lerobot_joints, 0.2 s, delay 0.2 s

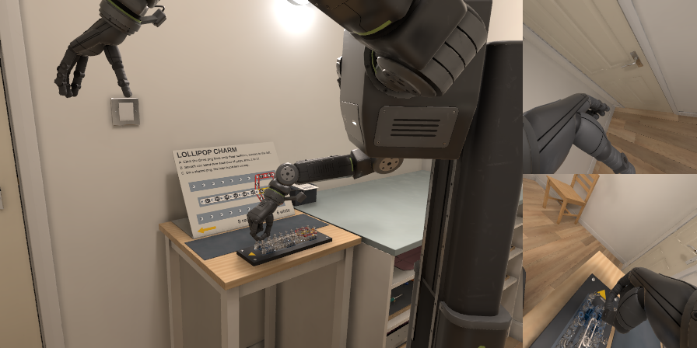R joints -32 33 4 116 52 -51 -38, 309 -269 45, 0 0 -100, 77 64 0, 0, tips 14 36 92, 16 44 93, 6 38 53, -8 36 47, -18 35 43. L joints 123 28 -112 98 83 -67 72, 569 71 461, 0 0 -100, -100 0 0, 81, tips 13 10 103, 18 -89 104, 3 -89 105, -11 -90 102, -24 -88 86. Torso joints 859. Base. Camera 238 682 466, 7 -97 -23, -100 -8 1
{"right_j1.pos": -32.2, "right_j2.pos": 33.3, "right_j3.pos": 3.9, "right_j4.pos": 116.1, "right_j5.pos": 52.1, "right_j6.pos": -50.9, "right_j7.pos": -37.7, "right_grip.pos": 0, "right_thumb_x.pos": 14.0, "right_thumb_y.pos": 36.1, "right_thumb_z.pos": 92.1, "right_index_x.pos": 15.7, "right_index_y.pos": 44.0, "right_index_z.pos": 92.9, "right_middle_x.pos": 5.8, "right_middle_y.pos": 37.6, "right_middle_z.pos": 52.6, "right_ring_x.pos": -8.2, "right_ring_y.pos": 35.7, "right_ring_z.pos": 47.3, "right_little_x.pos": -18.1, "right_little_y.pos": 34.7, "right_little_z.pos": 42.5, "left_j1.pos": 123.5, "left_j2.pos": 27.8, "left_j3.pos": -112.1, "left_j4.pos": 98.3, "left_j5.pos": 83.0, "left_j6.pos": -67.1, "left_j7.pos": 72.5, "left_grip.pos": 100, "left_thumb_x.pos": 12.6, "left_thumb_y.pos": 10.3, "left_thumb_z.pos": 103.3, "left_index_x.pos": 17.7, "left_index_y.pos": -89.0, "left_index_z.pos": 104.3, "left_middle_x.pos": 3.3, "left_middle_y.pos": -89.5, "left_middle_z.pos": 105.3, "left_ring_x.pos": -10.5, "left_ring_y.pos": -90.1, "left_ring_z.pos": 102.1, "left_little_x.pos": -23.6, "left_little_y.pos": -87.9, "left_little_z.pos": 85.7, "t1.pos": 859.3, "forward.pos": 0.0, "left.pos": 0.0, "turn_left.pos": 0.0}

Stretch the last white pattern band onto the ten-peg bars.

{"right_j1.pos": -33.5, "right_j2.pos": 33.6, "right_j3.pos": 4.4, "right_j4.pos": 115.9, "right_j5.pos": 52.9, "right_j6.pos": -49.9, "right_j7.pos": -38.6, "right_grip.pos": 0, "right_thumb_x.pos": 15.1, "right_thumb_y.pos": 44.2, "right_thumb_z.pos": 87.4, "right_index_x.pos": 17.0, "right_index_y.pos": 36.3, "right_index_z.pos": 88.3, "right_middle_x.pos": 5.8, "right_middle_y.pos": 37.6, "right_middle_z.pos": 52.5, "right_ring_x.pos": -8.3, "right_ring_y.pos": 35.9, "right_ring_z.pos": 47.3, "right_little_x.pos": -17.6, "right_little_y.pos": 34.0, "right_little_z.pos": 43.0, "left_j1.pos": 123.5, "left_j2.pos": 27.8, "left_j3.pos": -112.1, "left_j4.pos": 98.3, "left_j5.pos": 83.0, "left_j6.pos": -67.0, "left_j7.pos": 72.5, "left_grip.pos": 100, "left_thumb_x.pos": 12.6, "left_thumb_y.pos": 10.3, "left_thumb_z.pos": 103.3, "left_index_x.pos": 17.7, "left_index_y.pos": -89.0, "left_index_z.pos": 104.3, "left_middle_x.pos": 3.3, "left_middle_y.pos": -89.5, "left_middle_z.pos": 105.3, "left_ring_x.pos": -10.5, "left_ring_y.pos": -90.1, "left_ring_z.pos": 102.1, "left_little_x.pos": -23.6, "left_little_y.pos": -87.9, "left_little_z.pos": 85.7, "t1.pos": 859.3, "forward.pos": 0.0, "left.pos": 0.1, "turn_left.pos": 0.0}
